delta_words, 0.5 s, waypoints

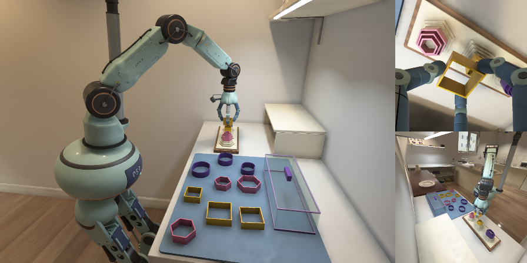R 151 389 1098, -1 100 0, 17 0 99, 48, tips 0 -31 146, 30 15 146, -28 16 146. Base. Camera 525, -1 38 92, 100 2 0

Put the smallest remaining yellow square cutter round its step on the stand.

R right 7 down 27 away 40 tipaway 0 close 15t500506498i491495497m509495497 B500500500
